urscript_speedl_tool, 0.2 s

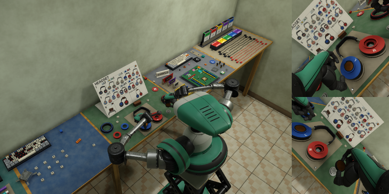R 169 1344 1290, 0 100 0, -84 0 54, 21, tips 17 22 106, 17 72 108, 7 45 62, -10 43 56, -22 42 51. L -29 1371 1130, 0 100 2, 46 2 -89, 29, tips 16 -17 107, 16 -77 108, 6 -43 74, -10 -40 66, -21 -39 60. Base. Camera 1426, 0 70 72, 100 0 0

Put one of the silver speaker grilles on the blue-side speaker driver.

speedl(in_tool([0.149, 0.093, 0.023, -0.06, -0.04, 0.00]), a=5) # right
rq_move(238) # right
set_thumb([0.000, 0.000, 0.000]) # right
set_index([0.000, 0.000, 0.000]) # right
set_middle([0.000, 0.000, 0.000]) # right
set_ring([0.000, 0.000, 0.000]) # right
set_little([0.000, 0.000, 0.000]) # right
speedl(in_tool([-0.194, 0.057, 0.013, 0.00, 0.00, 0.00]), a=5) # left
rq_move(179) # left
set_thumb([0.000, 0.000, 0.000]) # left
set_index([0.000, 0.000, 0.000]) # left
set_middle([0.000, 0.000, 0.000]) # left
set_ring([0.000, 0.000, 0.000]) # left
set_little([0.000, 0.000, 0.000]) # left
set_base([0.000, 0.000, 0.00])
